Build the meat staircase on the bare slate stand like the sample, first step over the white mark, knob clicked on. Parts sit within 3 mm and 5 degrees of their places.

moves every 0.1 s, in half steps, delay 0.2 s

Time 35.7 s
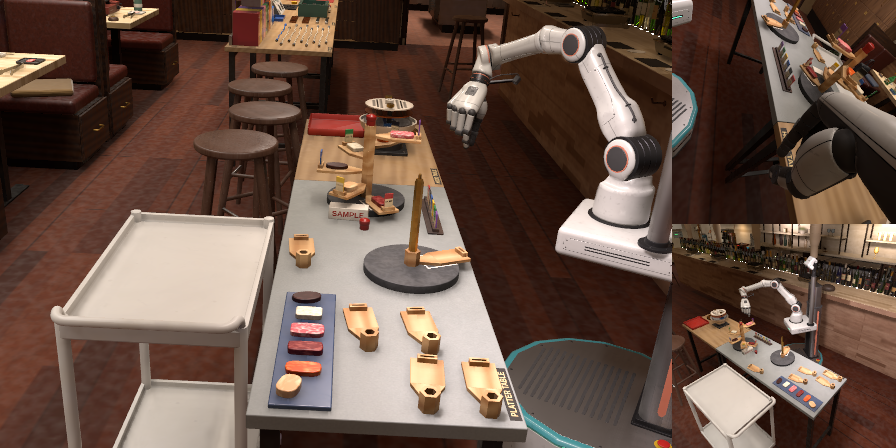C523 R617669843500600500445500416005t521547676i522585678m509562606r486557594l470555585e679578787

B505486500
hold
hold
hold
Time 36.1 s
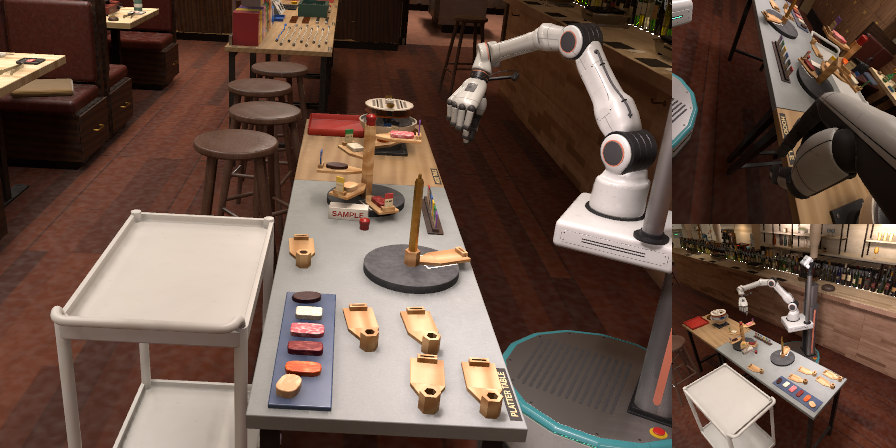C523 R619669854500600500445500416005t521547676i522585678m509562606r486557594l470555585e681578798

hold
R501500496
R497504473500496500500
R491508450500492500500
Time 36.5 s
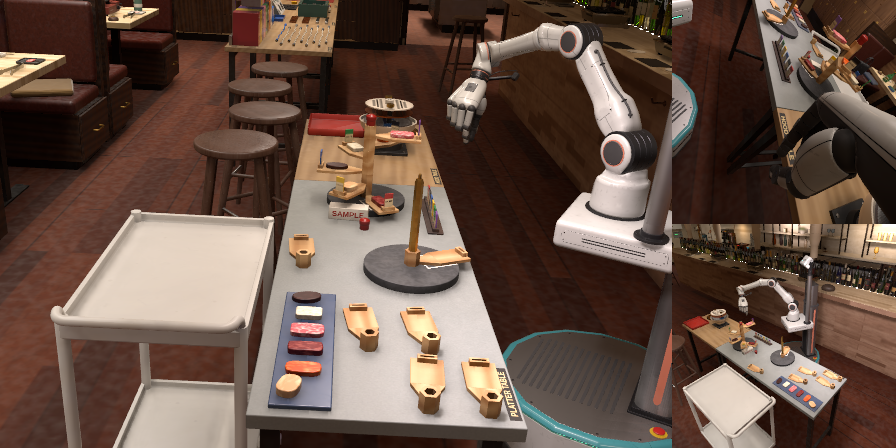C523 R619669854500600500445500416005t521547676i522585678m509562606r486557594l470555585e681578798

R487514428500488500500
R485518414500486500500
R482522407500484500500
R481522411500484500500
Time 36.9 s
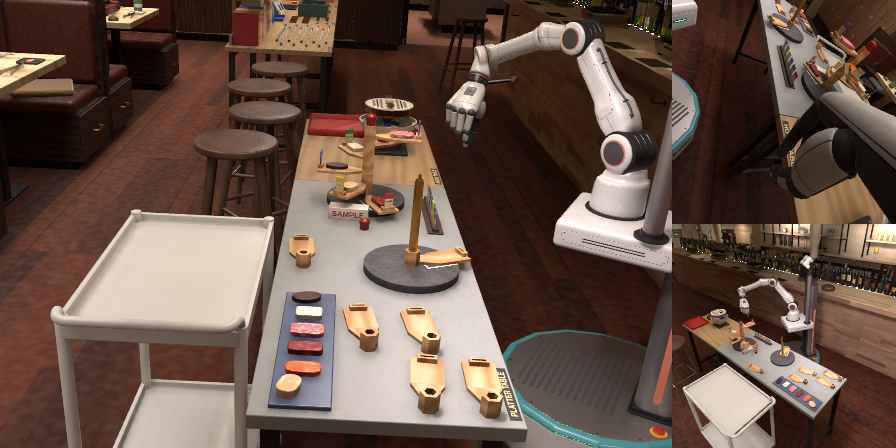C523 R617671845500600500450500413005t521547676i522585678m509562606r486557594l470555585e681574793

R484524411499484502500
R487524408497486500500
R492524414497488500500
R494522425499490502500
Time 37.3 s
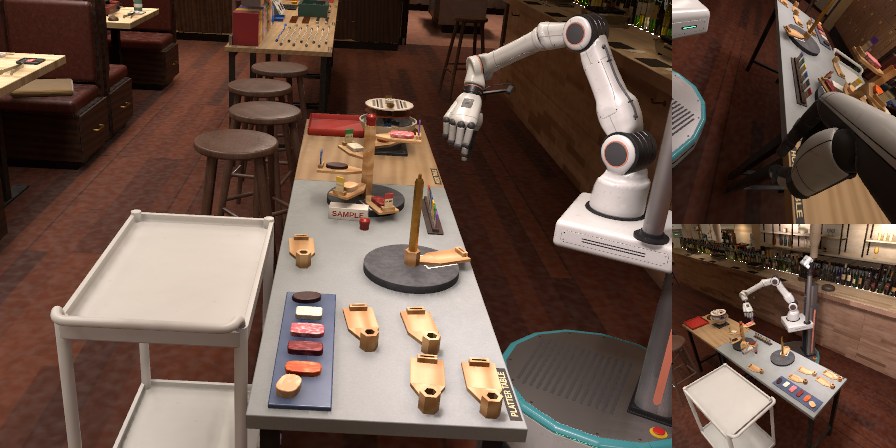C523 R613677825500600501461501408005t521547676i522585678m509562606r486557594l470555585e680569784

R498520447499494502500
R499516470
R500508486
R501500496
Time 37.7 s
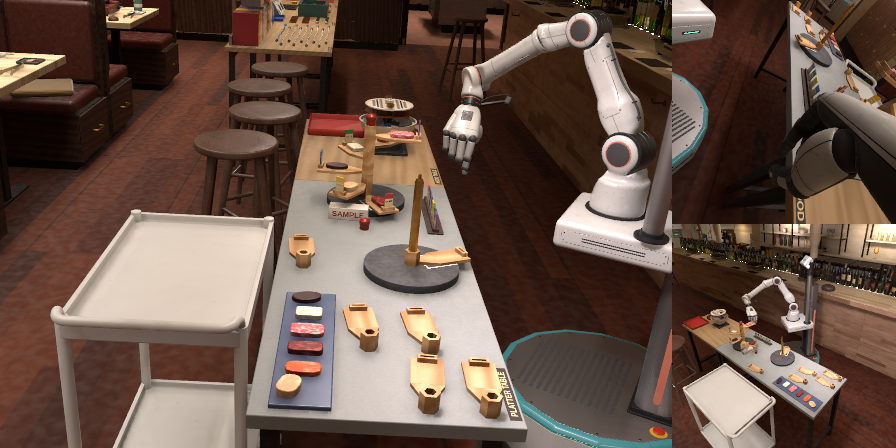C523 R611682809500600501468501405005t521547676i522585678m509562606r486557594l470555585e679567778

hold
hold
hold
hold
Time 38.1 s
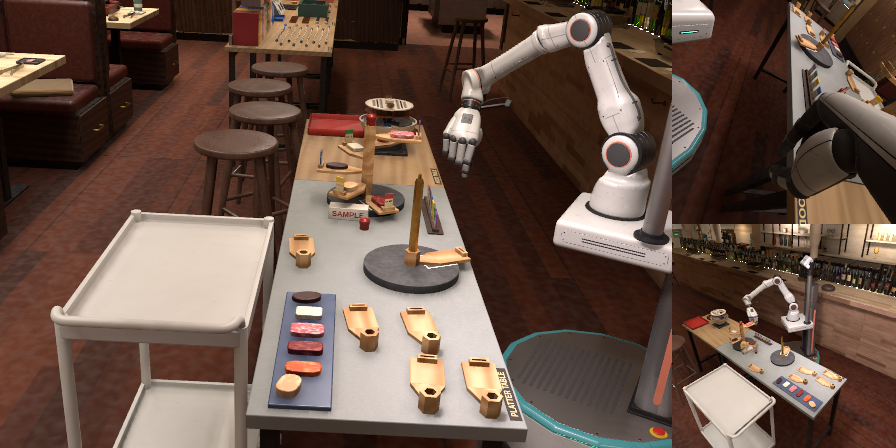C523 R611684807500600500468500405005t521547676i522585678m509562606r486557594l470555585e679567777

R503500502
hold
hold
hold
R495482507500510500500
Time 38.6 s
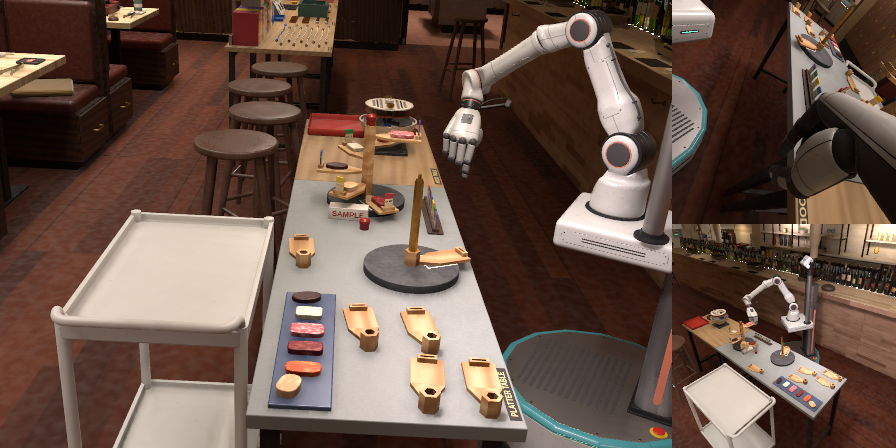C523 R611684808500600500468500405005t521547676i522585678m509562606r486557594l470555585e679567778

R489468512500522500500
R489466516500530500500
R489470516500534500500
R490474515500536500500
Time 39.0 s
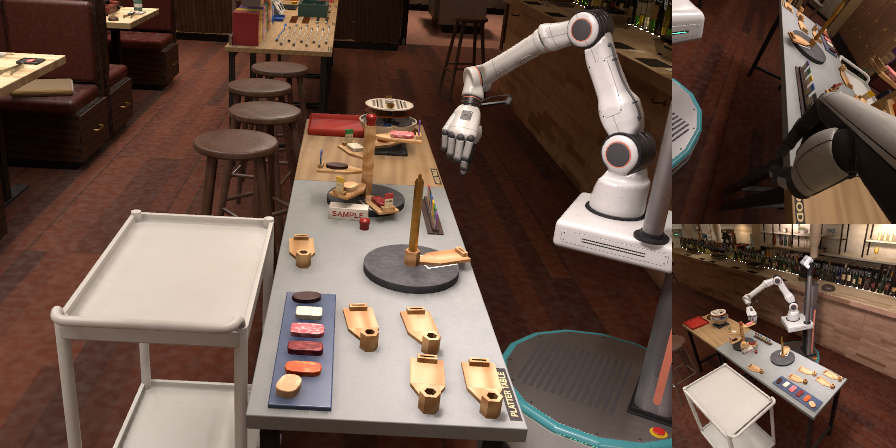C523 R610681809500600500461500408005t521547676i522585678m509562606r486557594l470555585e680566777

R490476515502538501500
R492480514502538501500
R496482512502536501500
R498484510502536501500
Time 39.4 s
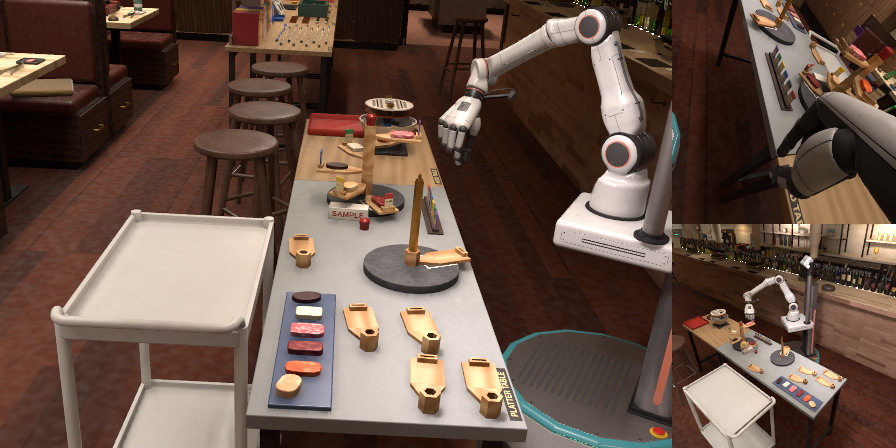C523 R607675813501600499437500422005t521547676i522585678m509562606r486557594l470555585e685563774

R498484510502536501500
R498488510502536501500
R498488510502536501500
R500488510502536501500
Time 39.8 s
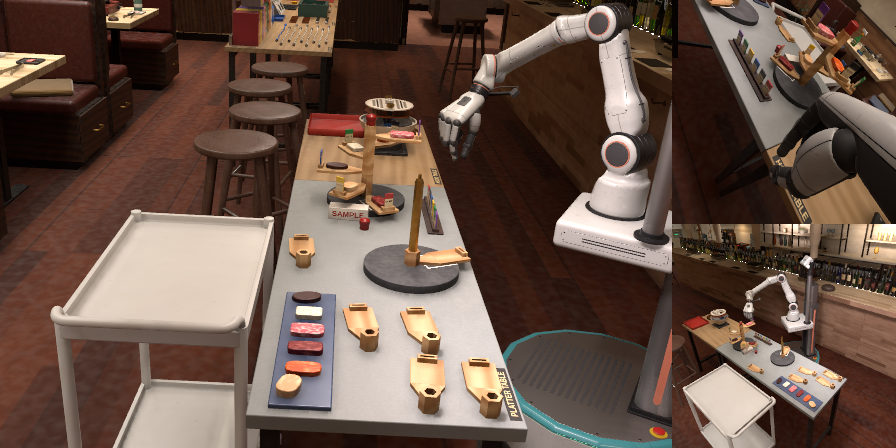C523 R606672815501600499418500443005t521547676i522585678m509562606r486557594l470555585e690560770

R500490510502538501500
R499490509502538501500
R500492507502536501500
R501492508502536501500
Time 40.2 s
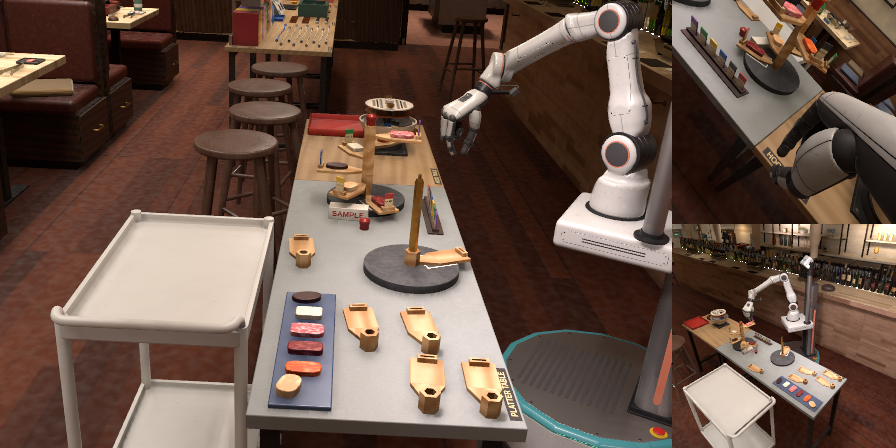C523 R605670818501600499405500469005t521547676i522585678m509562606r486557594l470555585e694558764

R501492508502536501500
R501492508503536500500
R503496507503536500500
R501496506502536501500
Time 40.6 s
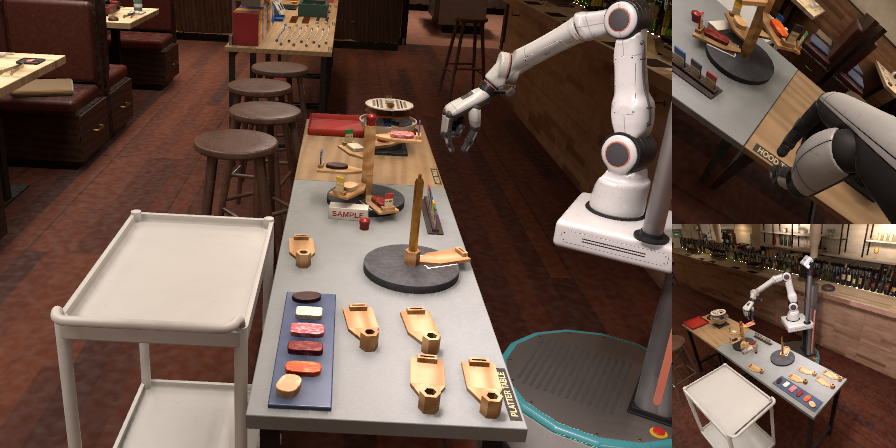C523 R605668820500600499400500496005t521547676i522585678m509562606r486557594l470555585e698556759

R503494507502536501500
R503494507503536500500
R503496507503536500500
R503498507501534498500
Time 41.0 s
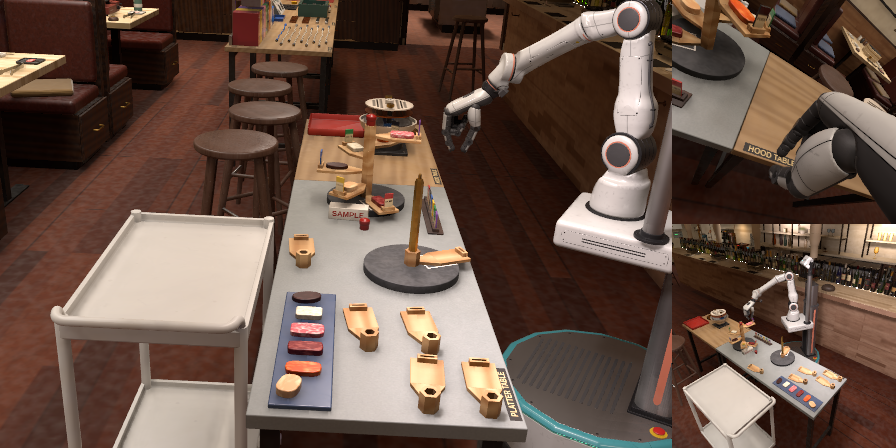C523 R605667822500600499404500528005t521547676i522585678m509562606r486557594l470555585e703555753

R503496507501532498500
R501496506501530498500
R502498504500528500500
R502500504500526500500
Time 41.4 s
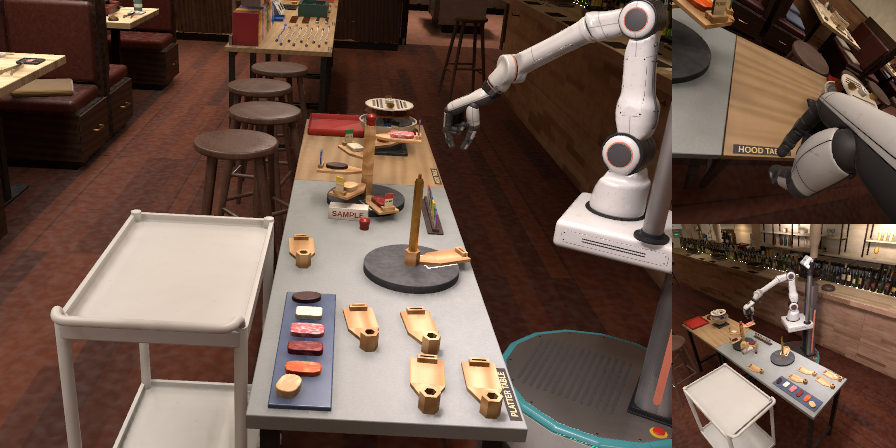C523 R605667824500600499415501552005t521547676i522585678m509562606r486557594l470555585e705555750

R502500504503526500500
R504498505501528498500
R504498505500530500500
R503498507501534498500
